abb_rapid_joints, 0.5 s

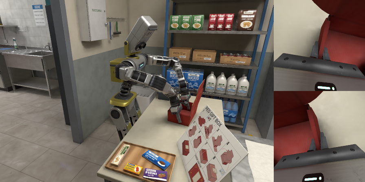R joints 89 26 -122 105 56 -62 103, 451 -111 31, 34 -7 -94, -17 -99 1, 9. L joints 83 33 -112 98 59 -56 68, 491 121 35, 34 -6 -94, -17 -98 0, 9. Torso joints 440. Base. Camera 543 -1261 700, -32 87 -36, 94 35 0
T_ROB_R: MoveAbsJ [88.9,25.9,-121.9,104.7,56.4,-62.3,103.2], vmax, fine, tool0;
T_ROB_R: g_MoveTo 8.6;
T_ROB_L: MoveAbsJ [83.1,33.0,-112.3,97.9,59.4,-55.9,68.5], vmax, fine, tool0;
T_ROB_L: g_MoveTo 9.0;
Set_torso [439.9];
Set_base [0.0,0.0,0.0];

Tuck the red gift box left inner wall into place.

T_ROB_R: MoveAbsJ [87.1,19.3,-120.7,95.6,59.5,-59.6,97.1], vmax, fine, tool0;
T_ROB_R: g_MoveTo 0.4;
T_ROB_L: MoveAbsJ [82.4,37.4,-112.8,96.9,59.4,-54.3,67.6], vmax, fine, tool0;
T_ROB_L: g_MoveTo 0.4;
Set_torso [448.0];
